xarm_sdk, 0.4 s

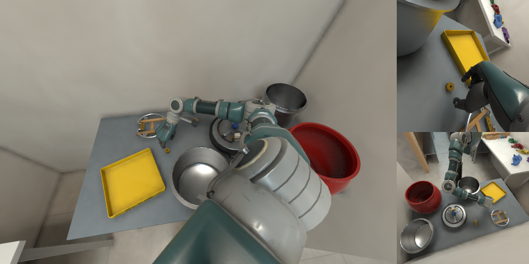R 468 -231 79, 16 3 -99, -12 99 1, 27, tips 15 18 124, 15 76 126, 7 43 74, -10 39 65, -22 40 59. Base. Head -48 56. Camera 100 -58 733, 37 -41 -83, -74 -67 0
arm.set_servo_cartesian([467.6, -231.0, 79.2, 179.4, 9.5, -173.5])
arm.set_gripper_position(238)
arm.move_thumb(15.0, 17.9, 124.1)
arm.move_index(15.4, 76.2, 125.5)
arm.move_middle(6.6, 43.4, 74.1)
arm.move_ring(-9.9, 39.4, 64.5)
arm.move_little(-21.9, 39.6, 59.1)
base.move(0.0, 0.0, 0.0)
head.move(-48.0, 55.9)

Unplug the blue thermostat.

arm.set_servo_cartesian([467.0, -235.7, 87.1, 180.2, 0.3, -176.2])
arm.set_gripper_position(241)
arm.move_thumb(15.2, 18.2, 124.3)
arm.move_index(15.4, 76.3, 125.5)
arm.move_middle(6.7, 43.5, 73.6)
arm.move_ring(-9.7, 40.3, 65.2)
arm.move_little(-20.8, 38.7, 59.9)
base.move(-0.1, 0.3, 0.0)
